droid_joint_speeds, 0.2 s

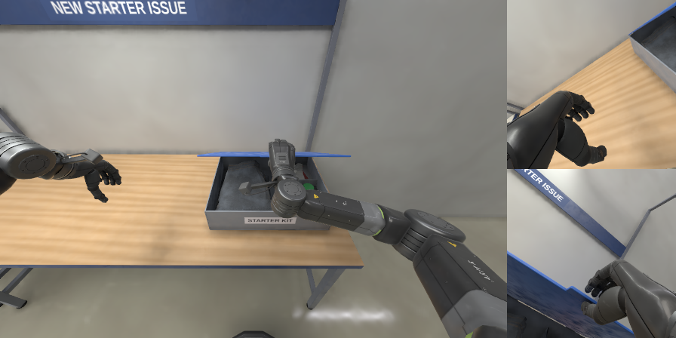R joints 64 30 -75 115 -21 -80 80, 567 -64 379, 83 0 -55, 55 0 83, 15, tips 15 31 125, 21 62 126, 4 62 126, -12 62 122, -27 64 109. L joints 61 83 -50 109 70 -71 36, 449 445 325, 0 -1 -100, -99 -17 0, 59, tips 15 -10 124, 21 -84 125, 4 -84 126, -12 -85 122, -28 -87 109. Torso joints 394. Base. Head 0 38. Camera 78 2 698, 79 0 -62, 0 -100 0

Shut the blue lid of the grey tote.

[-0.33, 0.06, -0.23, 0.09, -0.56, -0.07, 0.25, 1.00, 0.000, 0.000, 0.000, 0.000, 0.000, 0.000, 0.000, 0.000, 0.000, 0.000, 0.000, 0.000, 0.000, 0.000, 0.000, -0.01, 0.00, -0.01, 0.00, -0.01, 0.01, 0.00, 0.38, 0.000, 0.000, 0.000, 0.000, 0.000, 0.000, 0.000, 0.000, 0.000, 0.000, 0.000, 0.000, 0.000, 0.000, 0.000, 0.004, 0.000, 0.000, 0.00, 0.00, 0.00]
